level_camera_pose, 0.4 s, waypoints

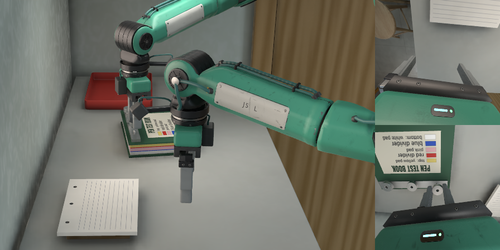R -112 588 1406, 0 100 0, 35 0 -94, 26. L 14 547 1031, 0 100 0, 4 0 100, 110. Base. Camera 668, 1 39 92, 100 -3 0
R472647602500600500535500406026 L504637508500600500504500600110 B500500500

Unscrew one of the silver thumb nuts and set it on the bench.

R489645603500600500463500407020
